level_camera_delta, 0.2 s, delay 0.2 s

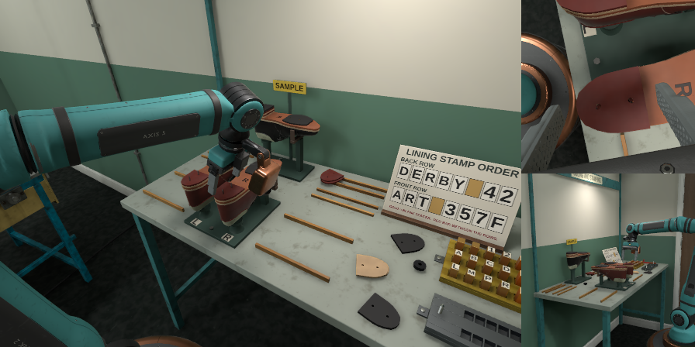R -124 418 659, -29 94 20, 57 0 82, 87. Camera 611, -4 52 85, 100 7 0

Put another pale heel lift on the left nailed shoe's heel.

R575495470496454492500
